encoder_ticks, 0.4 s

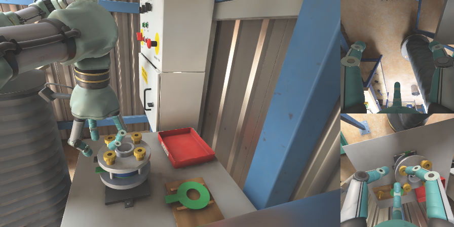R joints 82 92 -73 129 -116 115 150, 293 -409 211, -3 12 -99, 86 51 4, 42, tips 0 -29 147, 25 15 146, -25 15 146. L joints 116 46 -95 109 -109 119 -54, 438 220 329, 0 0 -100, 21 -98 0, 142, tips 0 82 147, 71 -41 147, -71 -41 147. Torso joints 378. Base. Camera 235 -782 462, 51 74 -43, 84 -54 5
2985,3089,1220,3517,732,3360,3752,42,0,-29,147,25,15,146,-25,15,146,3371,2566,966,3291,810,3407,1430,142,0,82,147,71,-41,147,-71,-41,147,378,0,0,2048

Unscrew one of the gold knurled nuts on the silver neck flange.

3039,3036,1181,3549,666,3407,3817,43,0,-29,146,25,15,146,-25,15,146,3368,2568,965,3294,810,3402,1434,142,0,82,147,71,-41,147,-71,-41,147,381,0,0,2048
